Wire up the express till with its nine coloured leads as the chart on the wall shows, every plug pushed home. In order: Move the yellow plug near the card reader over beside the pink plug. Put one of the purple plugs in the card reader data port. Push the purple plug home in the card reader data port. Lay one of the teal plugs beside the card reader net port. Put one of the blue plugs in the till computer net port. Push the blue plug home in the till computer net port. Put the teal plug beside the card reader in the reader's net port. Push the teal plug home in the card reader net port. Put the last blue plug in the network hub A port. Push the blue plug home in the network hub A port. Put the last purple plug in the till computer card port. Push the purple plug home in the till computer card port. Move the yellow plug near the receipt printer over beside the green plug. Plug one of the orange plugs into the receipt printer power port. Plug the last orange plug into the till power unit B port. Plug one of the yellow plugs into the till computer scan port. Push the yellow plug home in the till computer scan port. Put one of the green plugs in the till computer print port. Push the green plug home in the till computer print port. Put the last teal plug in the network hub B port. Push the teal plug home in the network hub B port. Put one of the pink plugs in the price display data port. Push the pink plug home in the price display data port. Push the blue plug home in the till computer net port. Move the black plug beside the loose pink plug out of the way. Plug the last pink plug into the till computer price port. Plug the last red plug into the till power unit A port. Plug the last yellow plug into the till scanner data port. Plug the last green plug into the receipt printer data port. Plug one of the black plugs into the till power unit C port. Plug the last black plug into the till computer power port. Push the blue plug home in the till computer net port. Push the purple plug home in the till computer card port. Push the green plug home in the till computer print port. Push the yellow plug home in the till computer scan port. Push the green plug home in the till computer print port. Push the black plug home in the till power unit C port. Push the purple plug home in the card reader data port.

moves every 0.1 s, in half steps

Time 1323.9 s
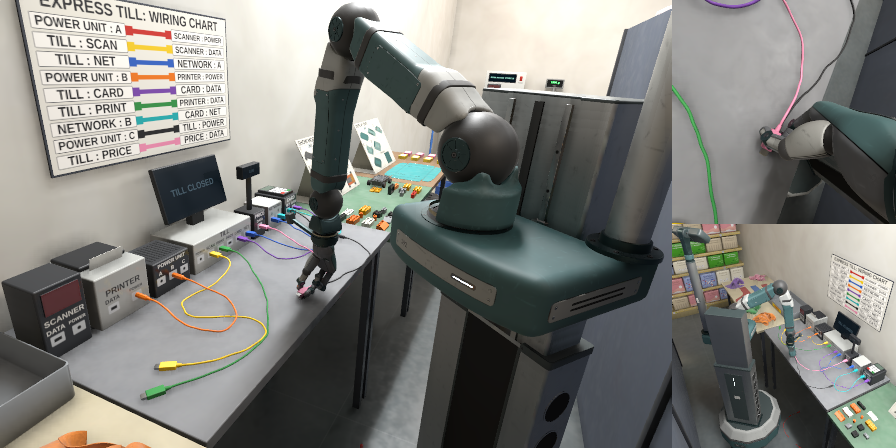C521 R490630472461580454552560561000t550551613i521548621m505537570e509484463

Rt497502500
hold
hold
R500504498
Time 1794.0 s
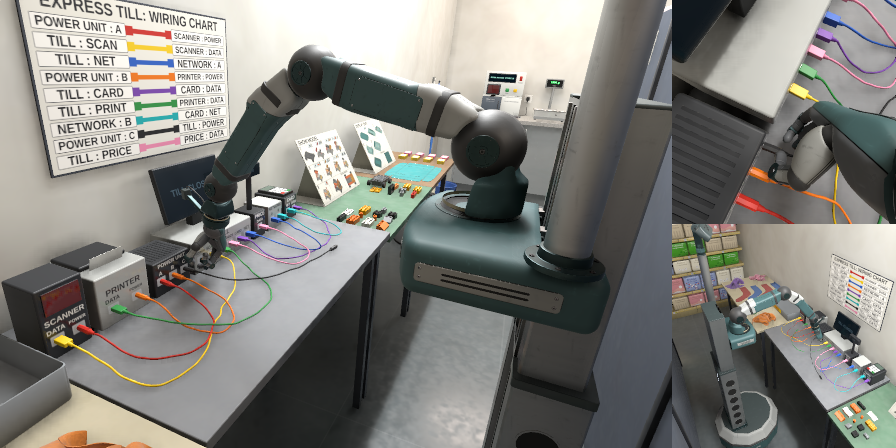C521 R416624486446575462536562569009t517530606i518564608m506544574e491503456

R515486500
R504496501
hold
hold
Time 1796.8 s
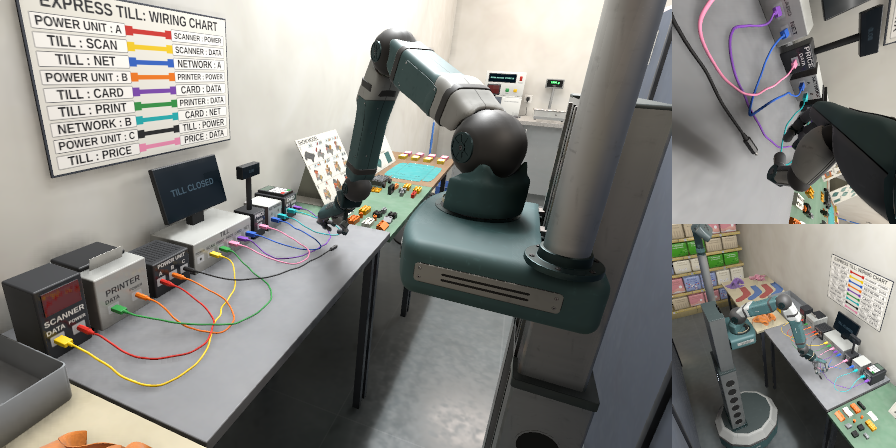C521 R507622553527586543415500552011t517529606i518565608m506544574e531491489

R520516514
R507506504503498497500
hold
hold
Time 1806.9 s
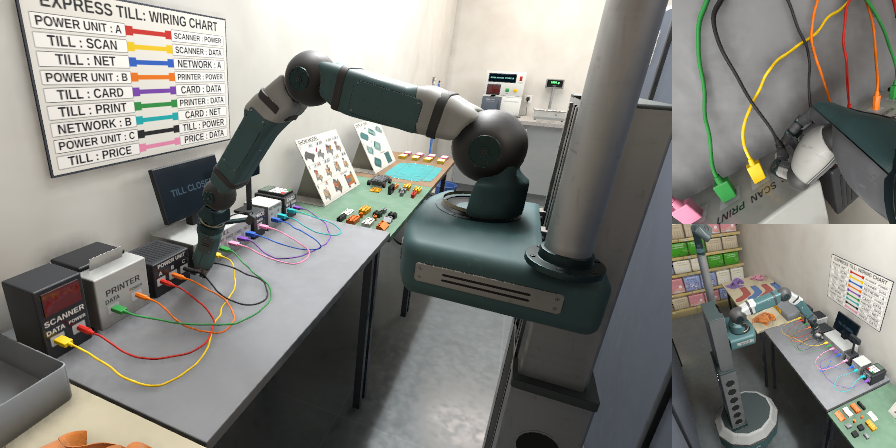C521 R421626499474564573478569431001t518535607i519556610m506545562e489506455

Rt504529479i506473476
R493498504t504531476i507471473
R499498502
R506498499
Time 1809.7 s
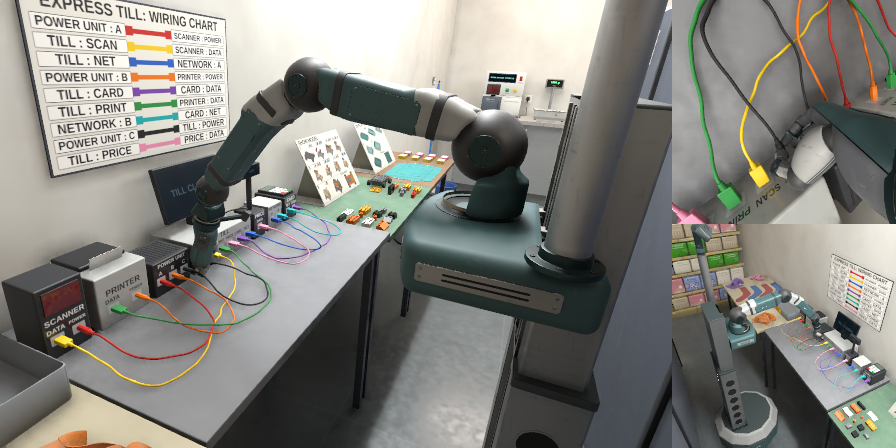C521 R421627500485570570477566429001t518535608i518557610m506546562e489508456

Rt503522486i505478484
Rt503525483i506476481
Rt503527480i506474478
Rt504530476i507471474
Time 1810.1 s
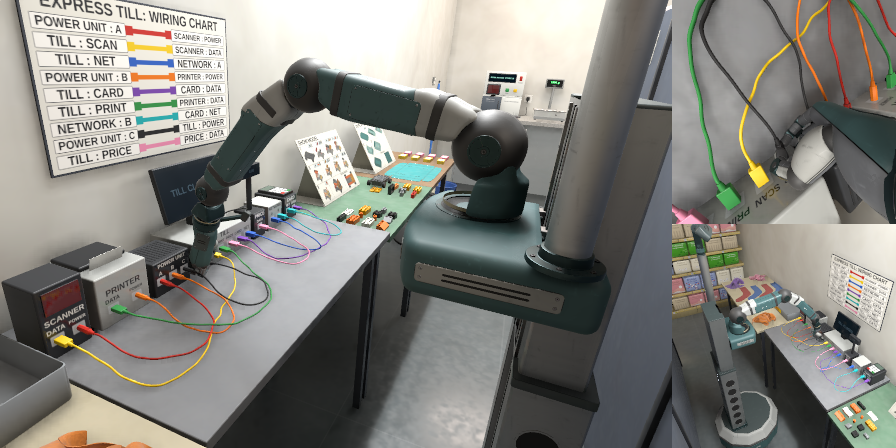C521 R421627499485570570477566429001t518535608i519557610m506545562e489509456

R500498502t504531474i507470472
R508498498
R514500497
R516500496t504528478i507472475
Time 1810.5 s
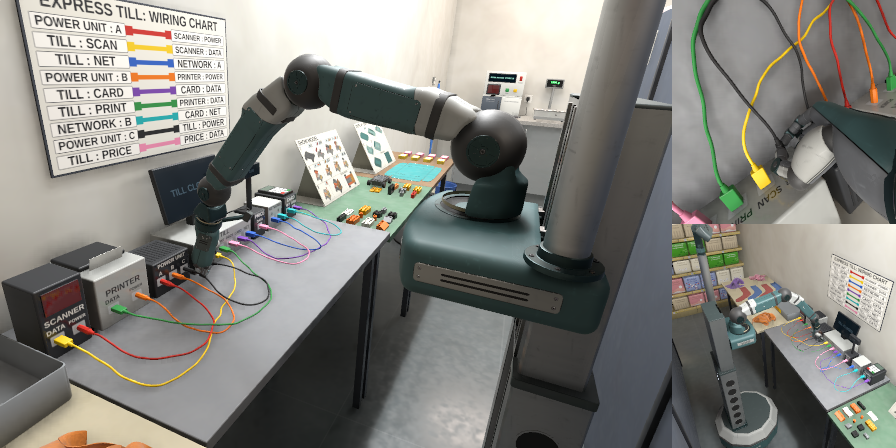C521 R423627499485570570476566429000t518536607i519557611m506545562e489507456

Rt504525482i506474479m500501498
Rt503521486i505477483
Rt502518489i504481487
Rt502517489i504482487
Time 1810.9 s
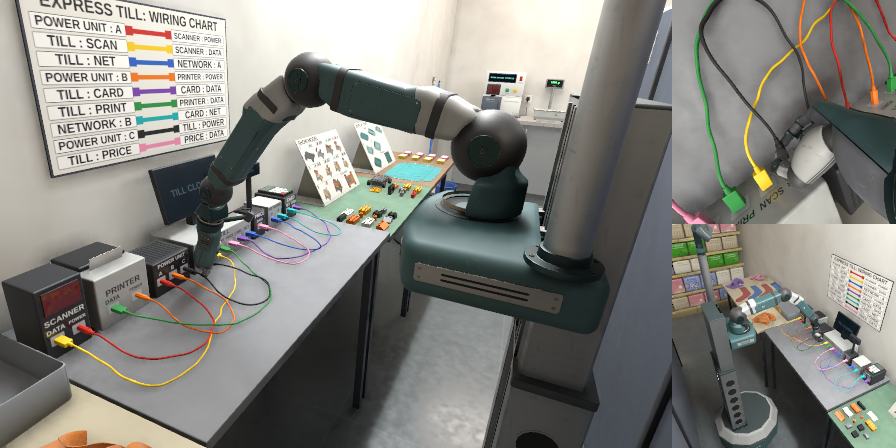C521 R423627499485570570476566429001t518536608i518557611m506546561e489506456

Rm500500501
R500498500501500504500
R500498500503500505500
R498498500504500507500
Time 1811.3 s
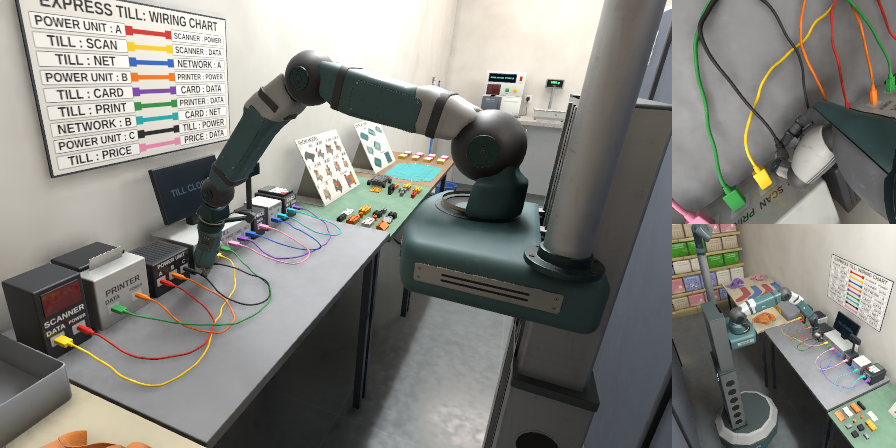C521 R423626499483568571475566430001t518535608i518557611m506546562e489505455

R498498500504500507500
R498498500504500507500
R499496502503500505500
R500498502501502504500
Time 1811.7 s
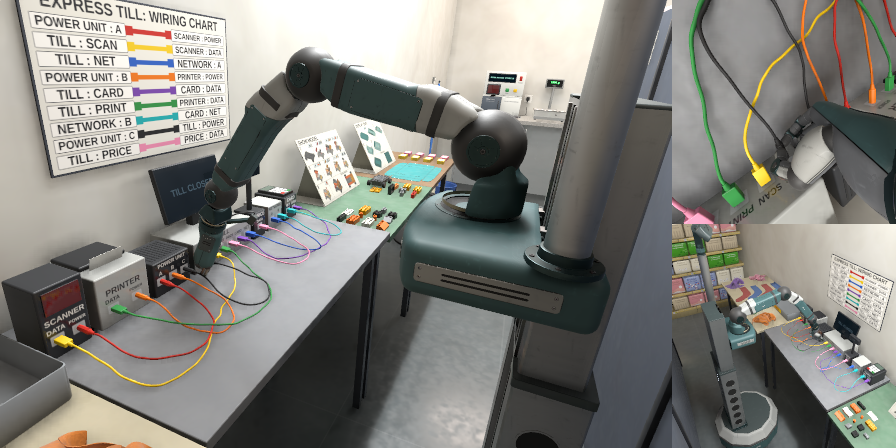C521 R423626499480566572472567431001t518535608i518557611m506546562e490504455

hold
hold
hold
R496498501
R492498502500498500500
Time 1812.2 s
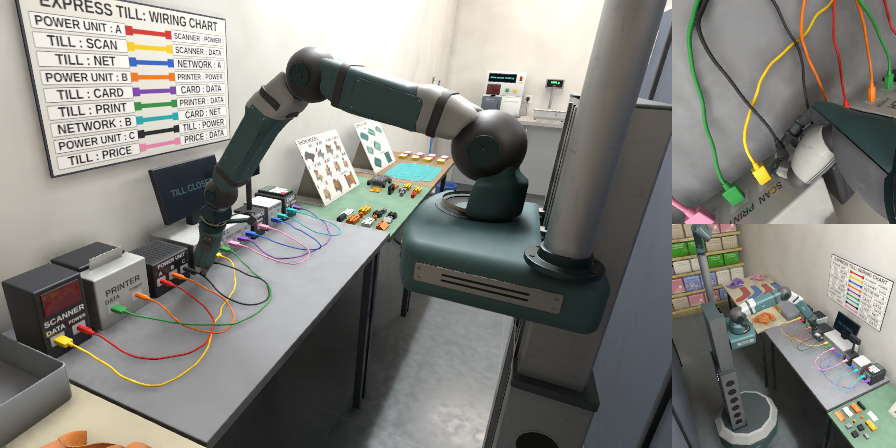C521 R422625500480566573471567432001t518535608i518557611m506546562e490504455

R492500502
R495500503
R497500503
R497500503
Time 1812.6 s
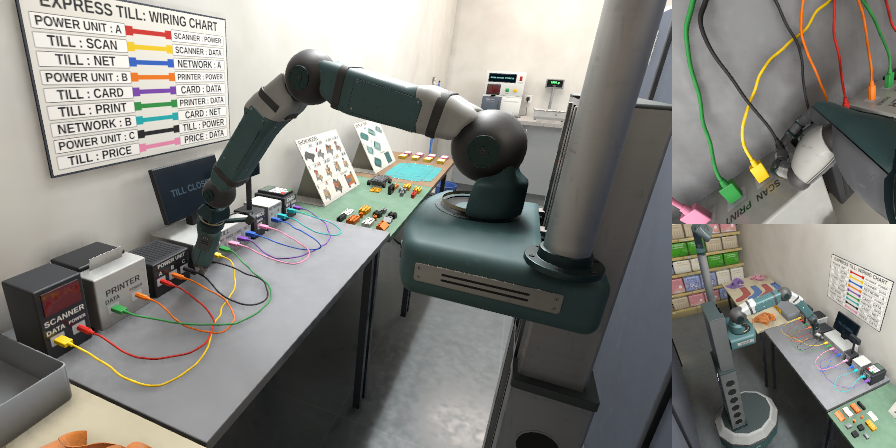C521 R421625500480566573471567431001t517535607i518557611m506546562e490505455

R494500501
R494498501
R495498503t503520487i505479485m500499501
R497500503t503523485i505477482
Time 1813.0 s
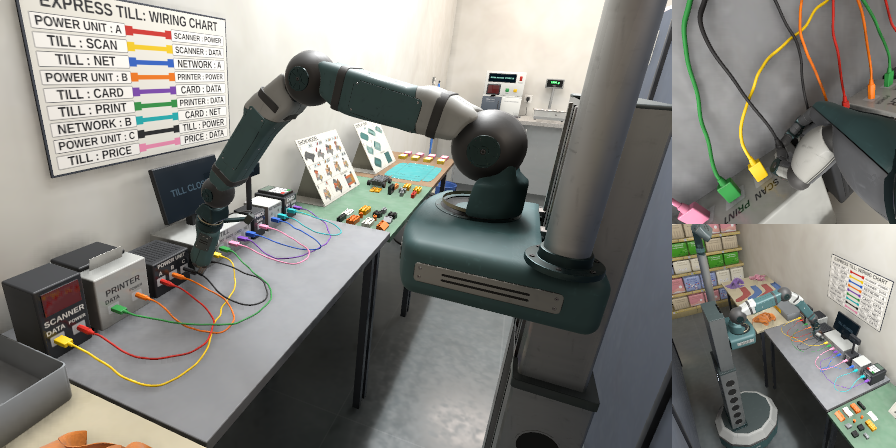C521 R420625500480566573471567431001t518535607i518557610m506545562e489505455

Rt503526482i506475479
Rt504528479i507473476
Rt504530476i507471473
Rt505531475i508470472
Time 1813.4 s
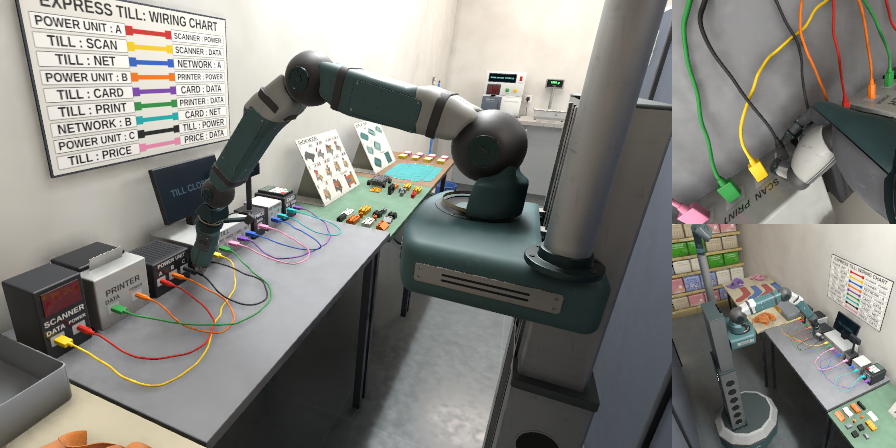C521 R420625500480566573471567431000t518536607i518557611m506545562e489506455

hold
hold
hold
R494498501
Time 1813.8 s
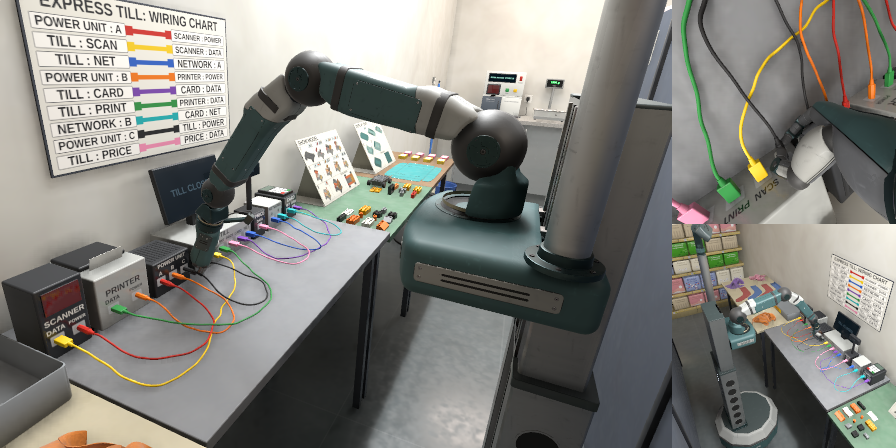C521 R420625500480566573471567431000t518536608i518557611m506545562e489506455

R492498502
R491498504
R491496506
R492496508
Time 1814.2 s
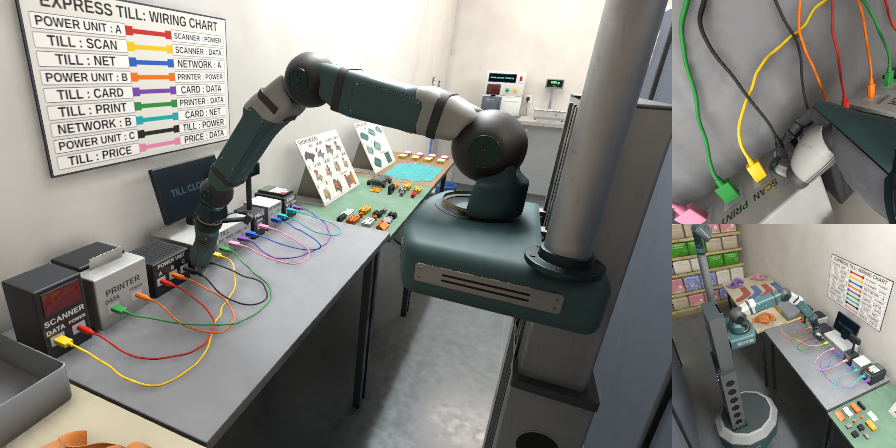C521 R420626500480566572472567431000t520536608i518557610m507545562e489506455

hold
R490498509
R488498509
R487496507
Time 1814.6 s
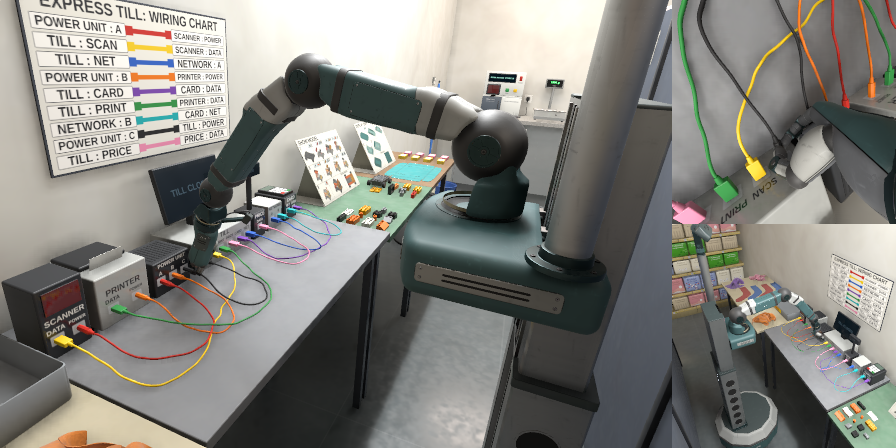C521 R419626500480566572472567431000t521536608i518557610m506545562e489507455

R489496507
R489496507
hold
hold
R491494506
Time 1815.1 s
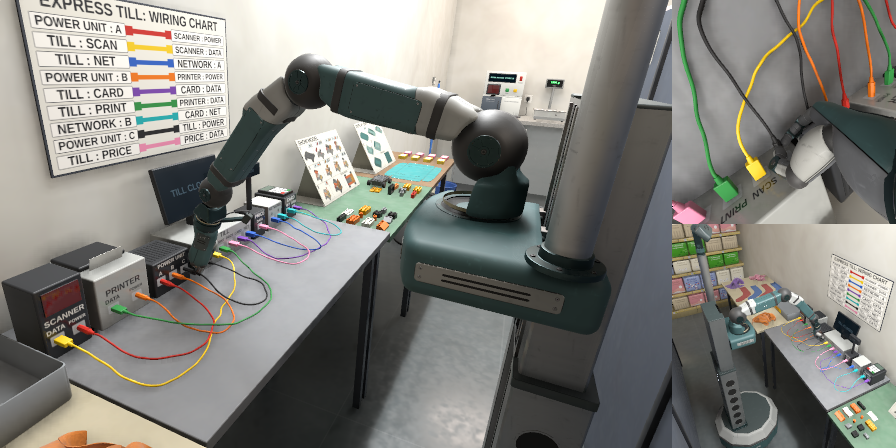C521 R419625500480566572472567431000t521536608i518557610m506545562e489507455

R493490504
R491490504
R489492505
R489498505
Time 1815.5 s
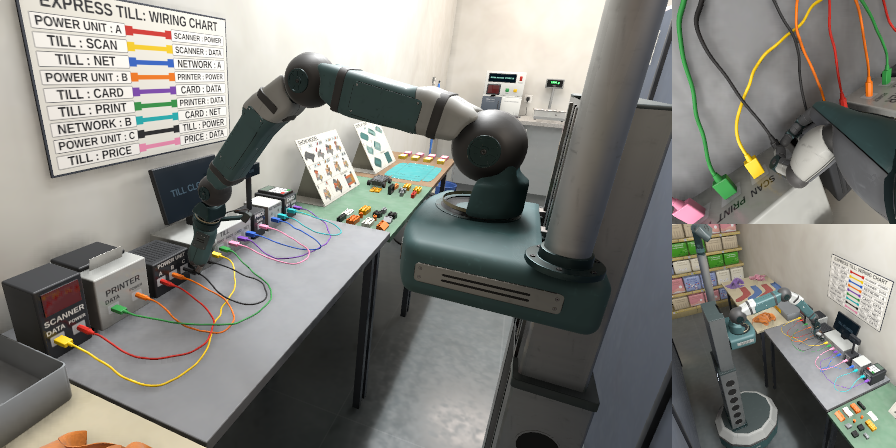C521 R419625500480566572472567431000t521538608i518557610m506545562e489506455

R487502507
R486500510
R498502509t503525479i507475478
R500500508
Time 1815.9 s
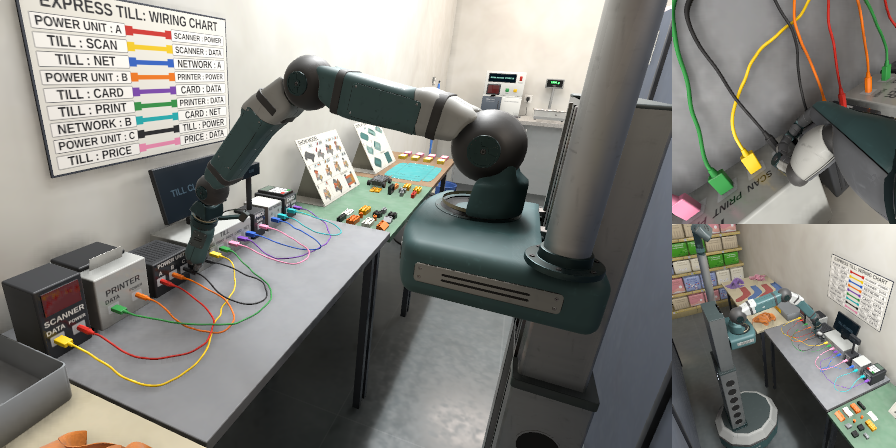C521 R417624501480566573471567431000t521543605i519552607m507545562e489507455

R500500506i507475477
Rt503525478
R500500502
hold
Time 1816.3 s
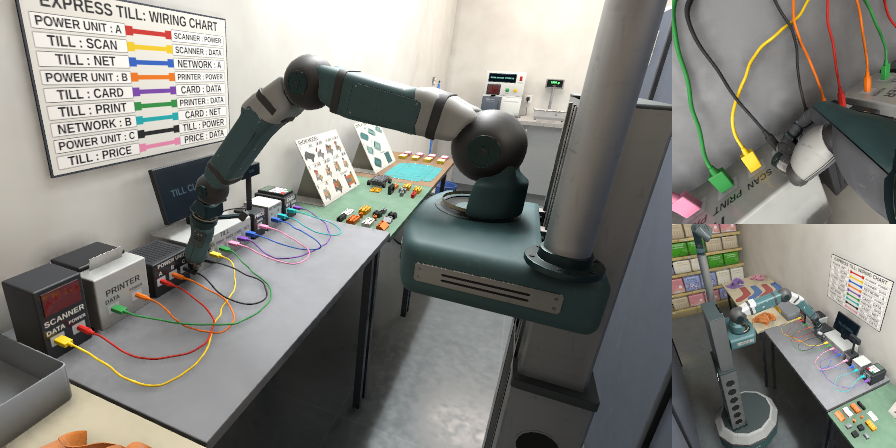C521 R417624501480566573471567431000t521543605i519552607m507545562e489507455

Rt503524478
Ri507476477
Rt503523478i507477477
hold
Rt501518482i505482482m500500502
Rt499503493i502497493m500500504
Rt497487500i499512500m500500507
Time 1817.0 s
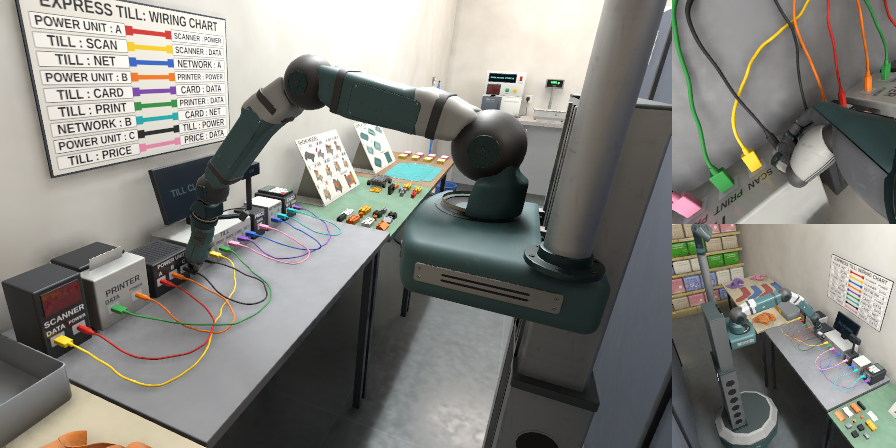C521 R417624502480566573471567431000t521542604i520552606m507545564e489507456

R500502500t497483502i498517502m500499507
Ri497515504m500500505
R497500497t499493502m500499506
hold
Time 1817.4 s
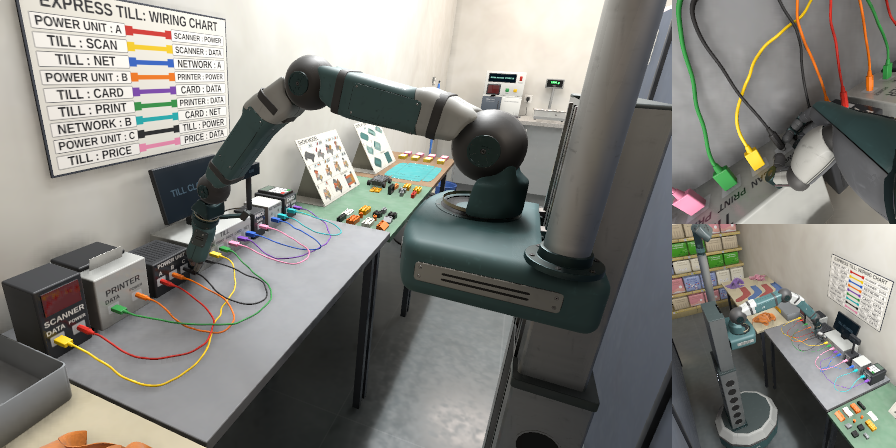C521 R417624503480566573471567431012t518527606i519563608m506544573e489507456

R496500493t500502500i498505502
R501500489
R508496484
R513494478i498505500
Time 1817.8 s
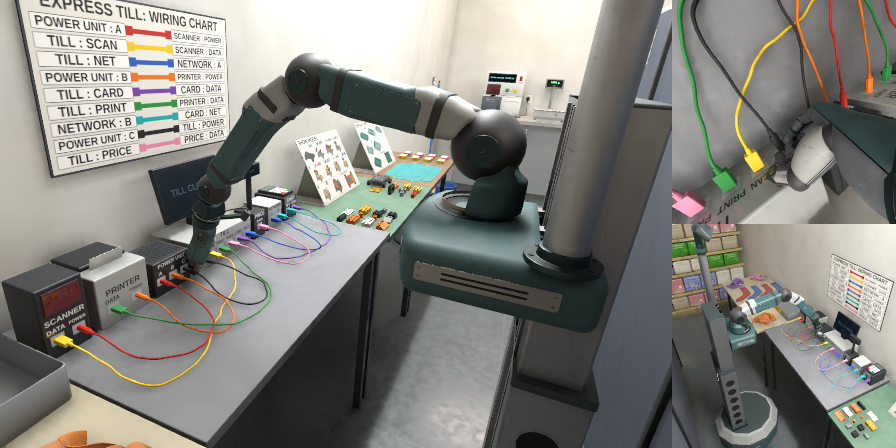C521 R418624502479566573471567431009t518528606i518562608m507543575e489506456

R514494474t500501500i498506500
R509494477i498507500
Rt500501501i498508501
R500498490
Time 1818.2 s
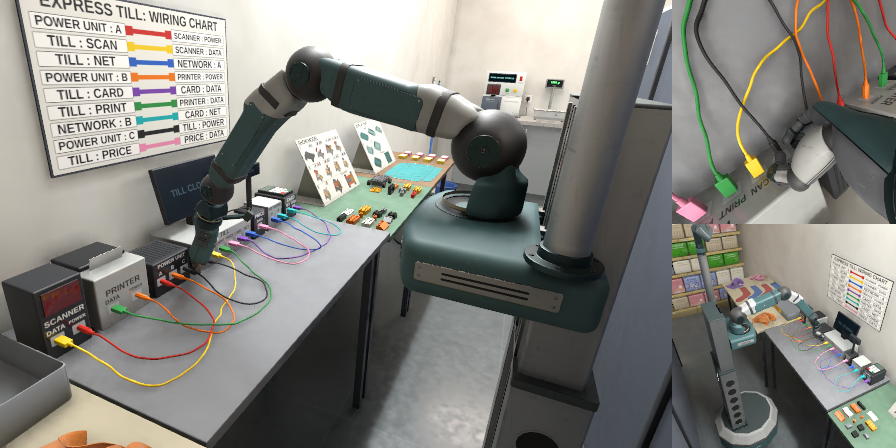C521 R420623500479566572471567431008t518530606i518561608m507543575e490504455

Ri497509501
Ri497509501
R501500496i497510501
R502504500
R504508501
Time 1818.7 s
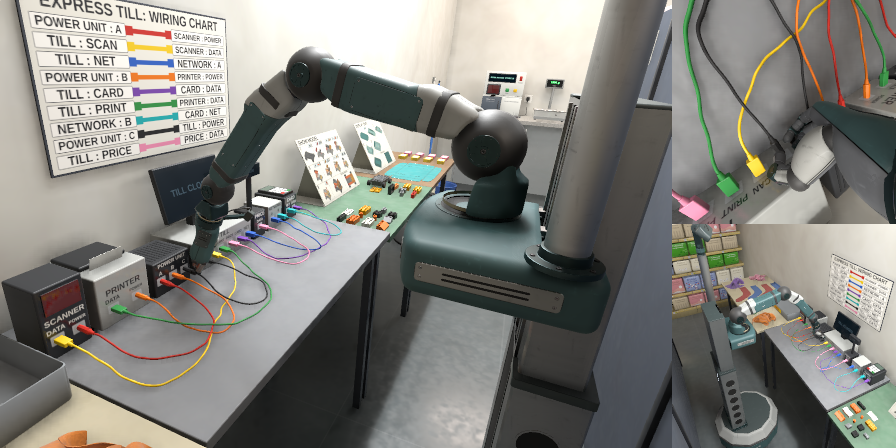C521 R420623500480566573471567431009t518530607i517565608m507543575e490504455

R503514503
R501514506i498505500
R501514506
Ri499499499
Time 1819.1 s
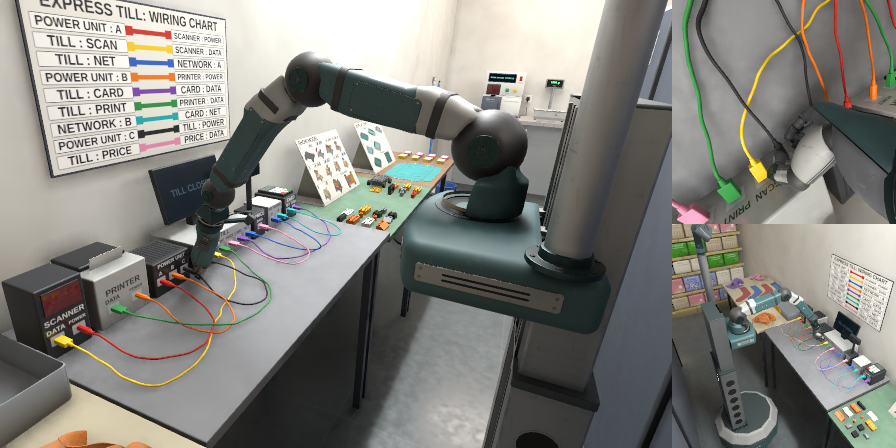C521 R421626500480566573472567431012t518530607i517570609m507543575e489506456

R503506503i499497499
Ri499496499
R501502504500500500500i499496499
Ri499496500
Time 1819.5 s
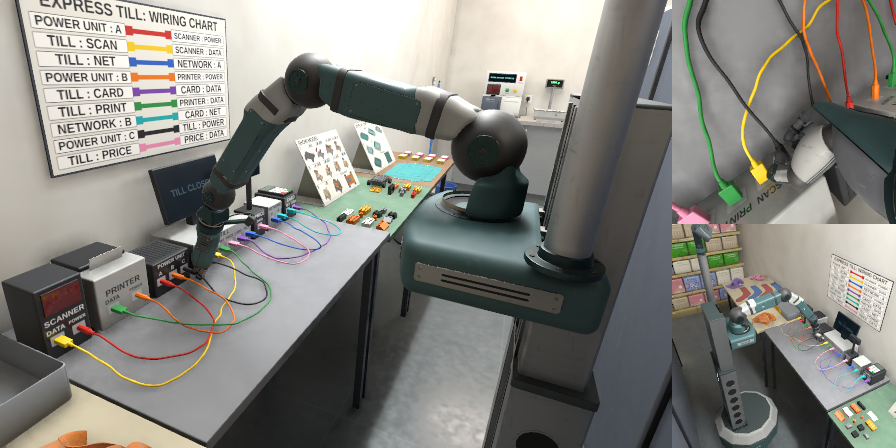C521 R421627501480566573472567431010t518530607i517566608m507543575e489507456

R501500504i499497500
Ri499497500
Ri500499500
Rt500504500i501495500
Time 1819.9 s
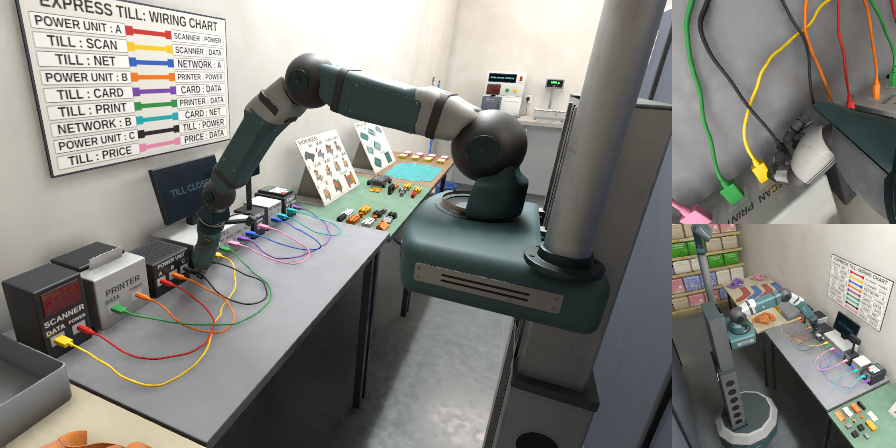C521 R421627501480566573471567432009t518530607i518564608m507543575e489507456

Ri501495500
Rt500504500i501495500
Rt500503500i501495500
Rt499498500i500495500
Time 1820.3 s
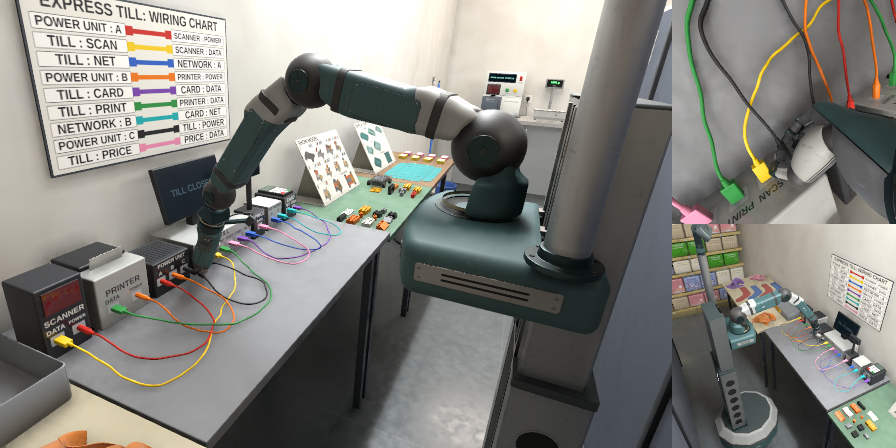C521 R421627501480566573471567432002t518534607i519558608m507543575e489507456

Ri500497500
Rt500502498i500497498m500500499
Rt501507496i501495495m500500497
Rt502510495i502492494
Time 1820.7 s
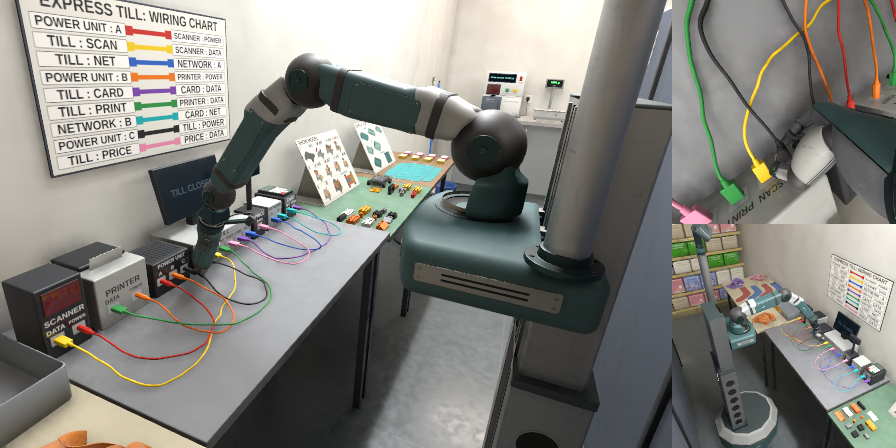C521 R421627501480566573471567432001t518534606i519556608m507543573e489507456

Rt501508496m500500497
Rt501509496i502490495m500500497
Rm500500497
Rm500500497
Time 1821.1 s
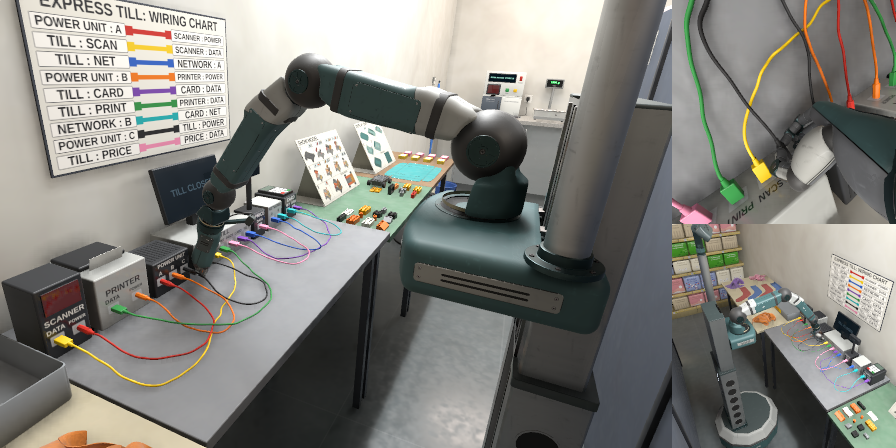C521 R421627501480566573471567432001t518534606i519556608m507544570e489507456

Ri501490494m500500497
hold
R500498500m500500497
hold
Rt502517491i504483489m500501498
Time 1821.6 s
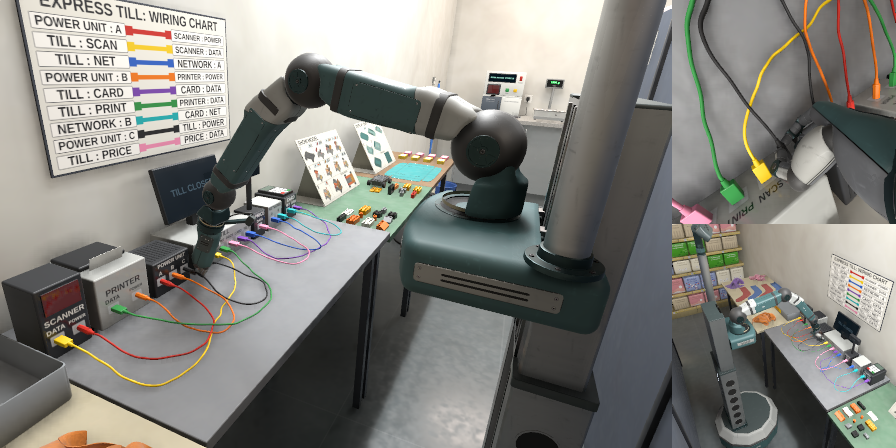C521 R421627501480566573471567431001t518534606i518556608m507544566e489506456

R500500498t504525482i506476480
Rt504528479i507474477m500501498
Rt504529478i507473476
R498500500t504528480i507474478
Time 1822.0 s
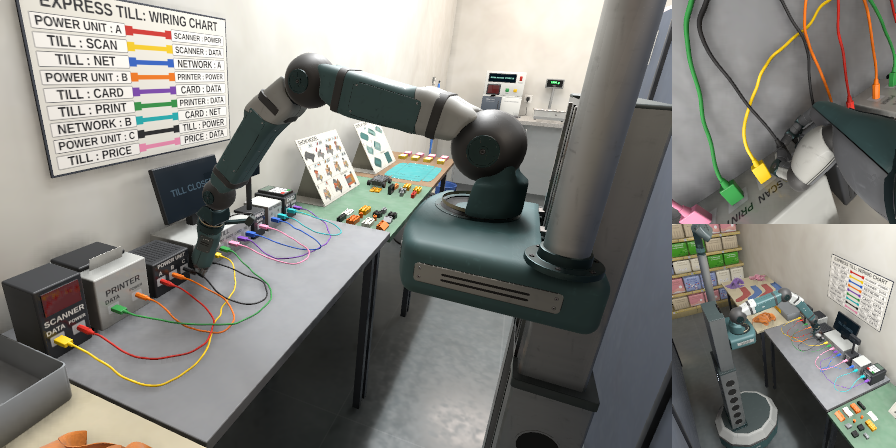C521 R421627501480566573471567432001t518535607i519556608m507545564e489506456

R494498501t503524483i506476481m500501498
R492498502t502521486i505479484m500501497
R491496504t502519488i505481486m500501498
R489496507t502522486i505478484
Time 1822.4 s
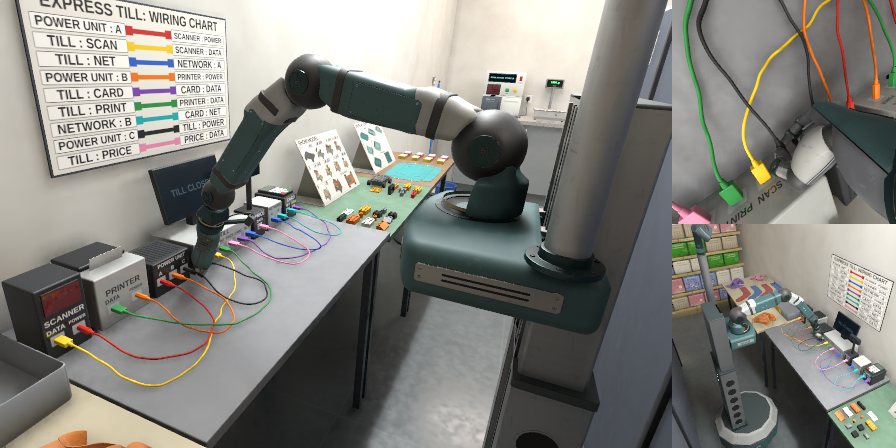C521 R421627501480566572472567431002t518535607i518556609m507546561e489507456

Rt503524483i506476481m500500501
R487498507t503527480i507474478
Rt503528478i507472475m500499501
R487496505
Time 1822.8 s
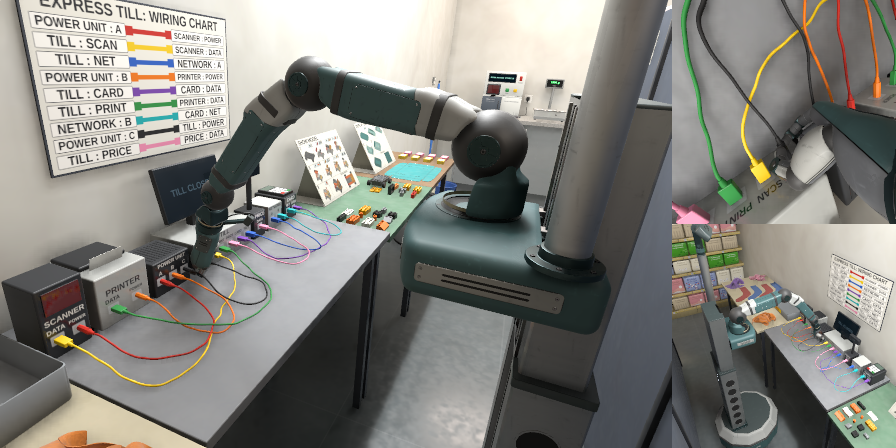C521 R420627501480566572472567431000t520536606i519556609m507546562e489508456

R487494505t502527480
R485494506
hold
Rt502527479i507473476
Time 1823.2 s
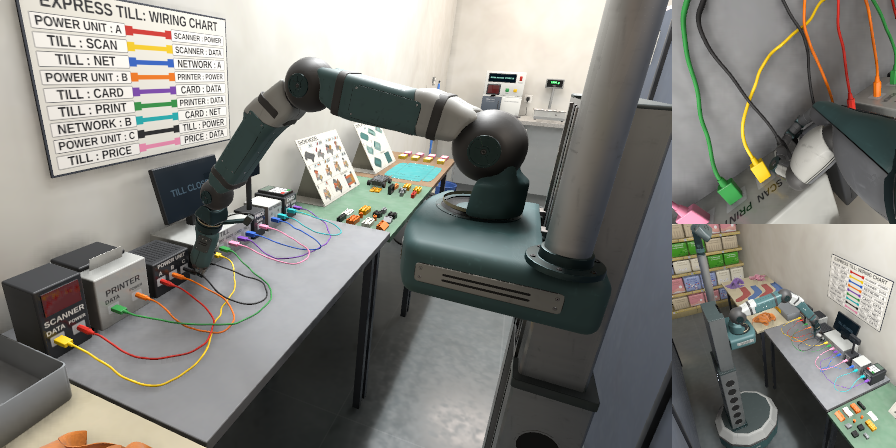C521 R420627501481566572472567431000t520536606i519556609m507545562e489508456

hold
hold
R487492505
R487490505
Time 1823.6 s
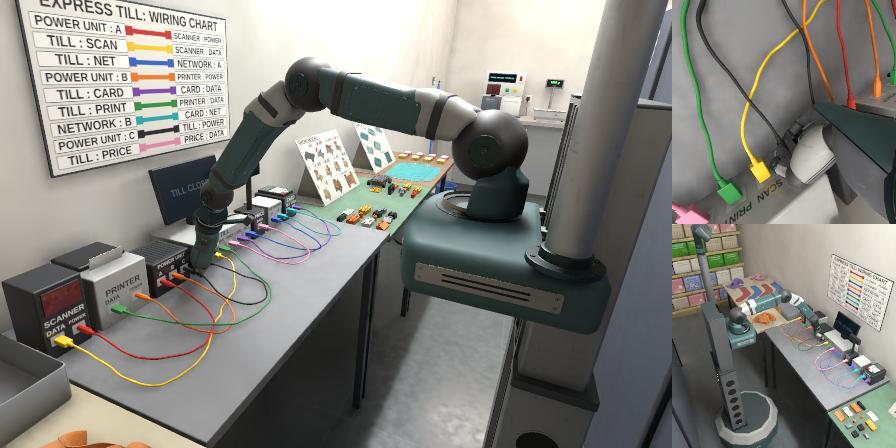C521 R420627501481566572472567431000t520537606i519556609m507545562e489508456

hold
R487490505
R489488505
hold
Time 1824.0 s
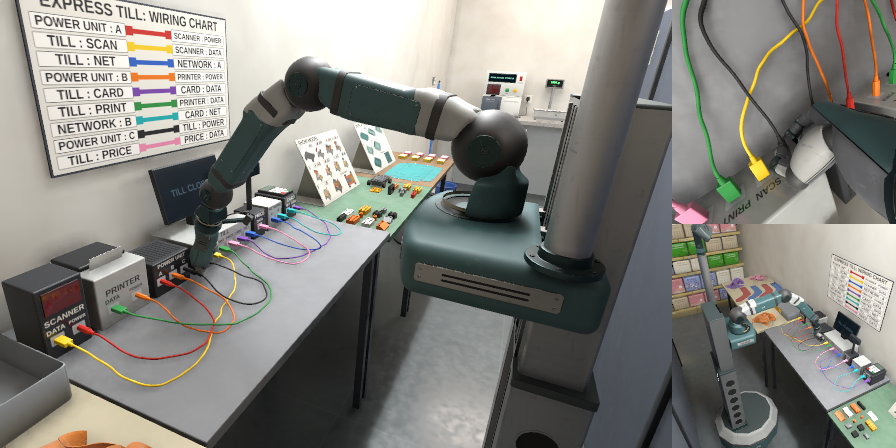C521 R419627502480566572472567431000t520537605i519557609m507545562e489508456

R489490505
hold
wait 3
R490492502
hold
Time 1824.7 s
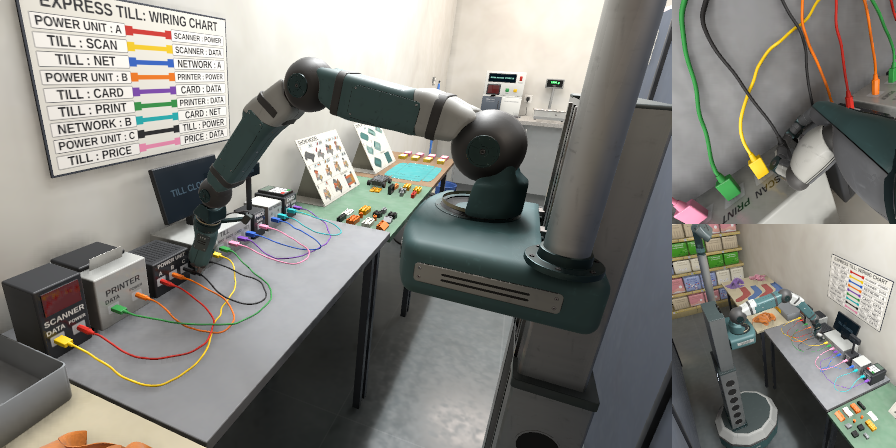C521 R419626502481566572472567431000t520537605i519557609m507545562e489508456

R489492505
R487492505
hold
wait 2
R494496501
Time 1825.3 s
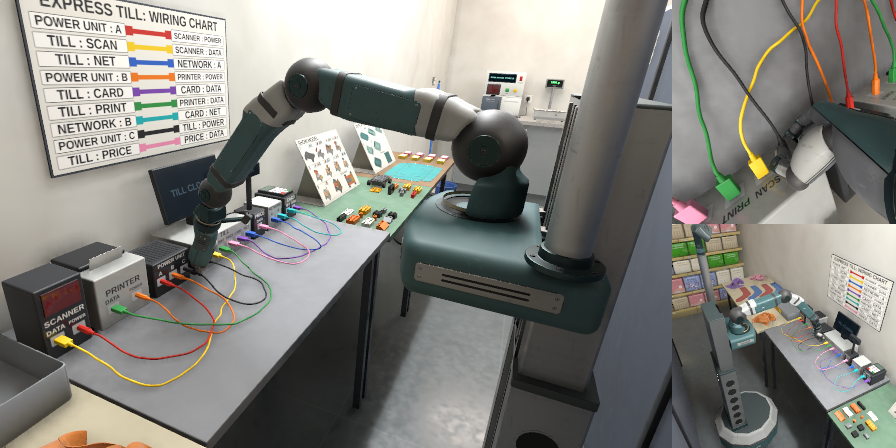C521 R419627502481566572472567431000t520537605i519557609m507545562e489509456

R502498500
R504500499
hold
hold
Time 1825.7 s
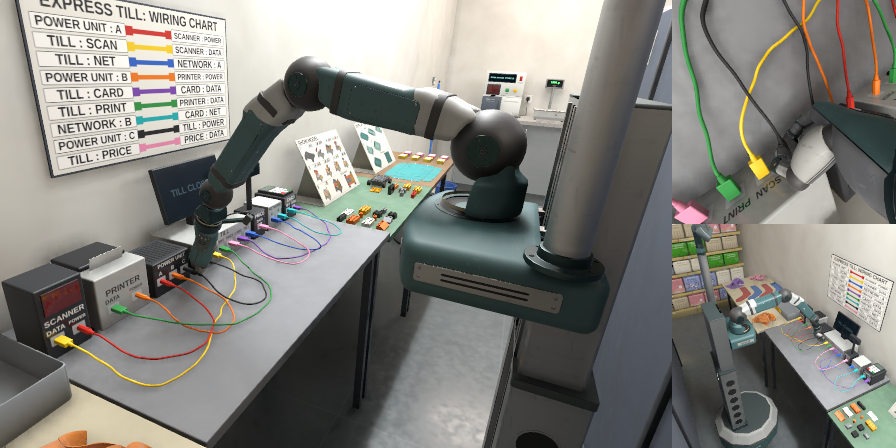C521 R419627502480566573471567431000t519537605i518556609m507545562e489508456

Rt502521486i506477482
Rt501508496i502491495
Rt500499500i500501500
Rt500497500i499503500
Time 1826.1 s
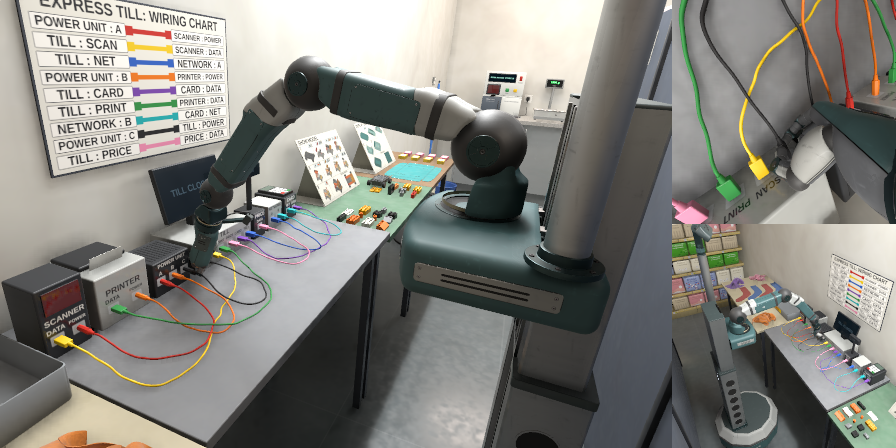C521 R419626502480566573471567431000t519536606i519557609m507545562e489508456

R500500500t500495500i499505499
Rt500492501i499507498m500499505
Rt499494501m500498507
Rt499499500i500503499m500498508
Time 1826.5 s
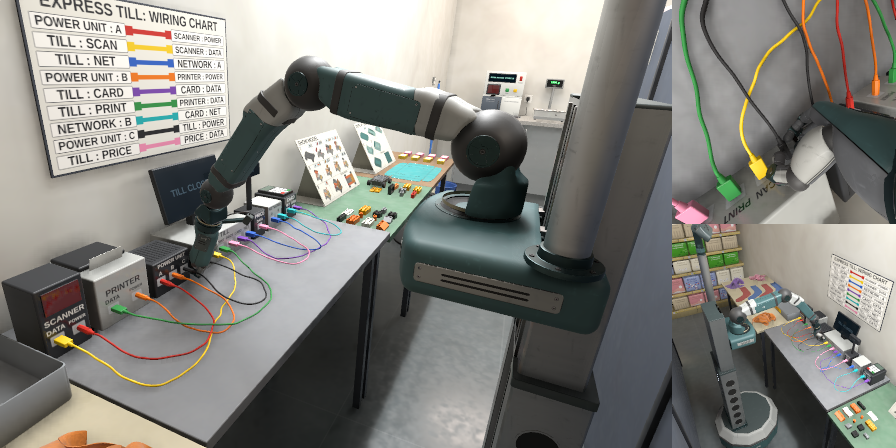C521 R419627502480566573471567432011t518528606i518565608m507543567e489508456

Rt499502500m500500506
Ri500499500m499501505
hold
Rm500500502
hold
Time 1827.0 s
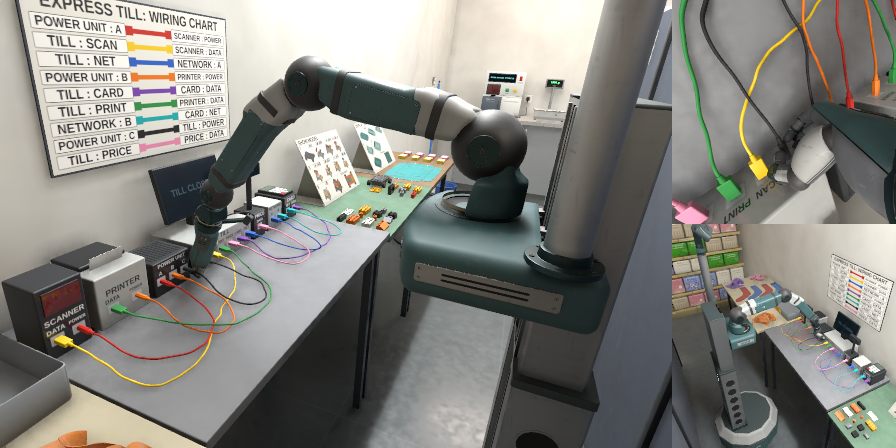C521 R419627502480566573471567432009t518530606i518564608m506544573e489508456

Rm500500501
R502500500
R511498495
R521498493
R524496490
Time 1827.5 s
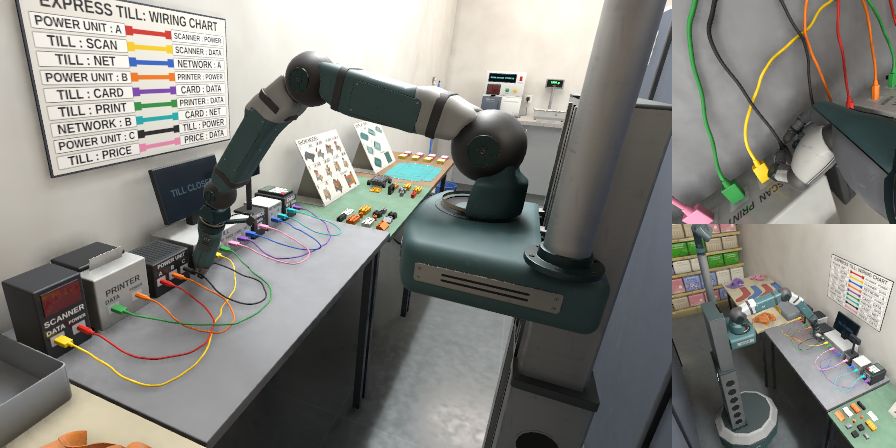C521 R422626501480566573471567432008t518531606i518564608m506543574e490506456

R524492490
R522484490
R521474493
R518462491
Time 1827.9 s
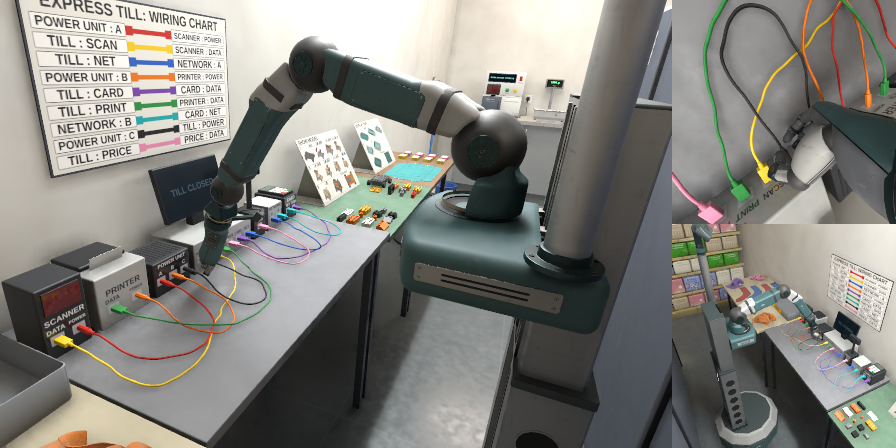C521 R427622498480566573471567432009t518531606i518564608m506543574e491499455

R516452490
R512454491
R511464493
R506480499
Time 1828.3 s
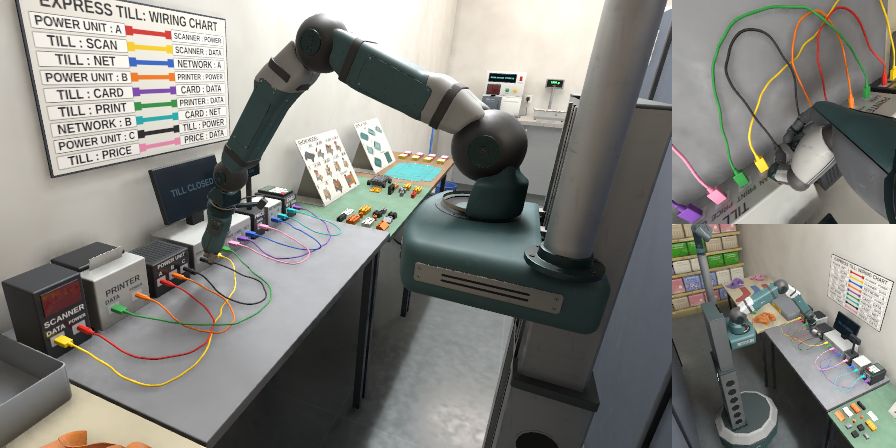C521 R429613497480566573471567432009t518531606i518564608m506543574e494490453

hold
hold
hold
R523500500498506500500
R548498502496514501500
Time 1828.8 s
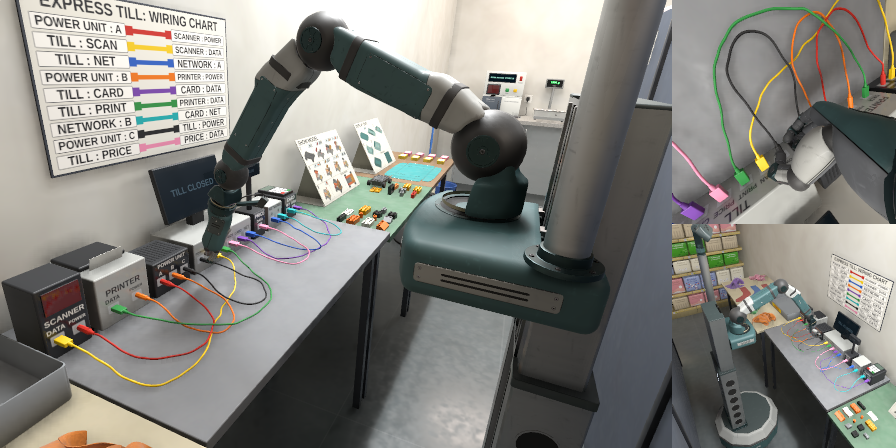C521 R430613497480566573471567432009t518531606i518564608m506543574e495489454

R565496506494522501500
R570498507492530502500
R560498510488540503500
R542498512484550504500
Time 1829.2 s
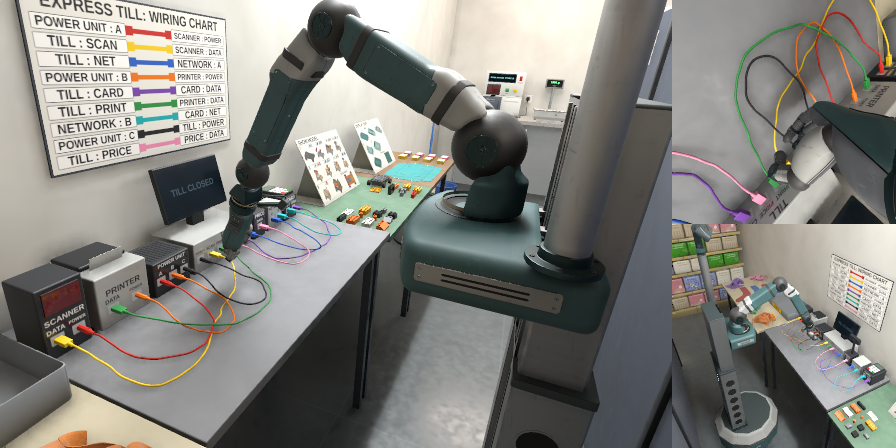C521 R445613498496570571454562436009t518531606i518564608m506543574e500483456

R522498515481560507500
R508498516477568508500
R501498520475578508500
R501498522474584511500
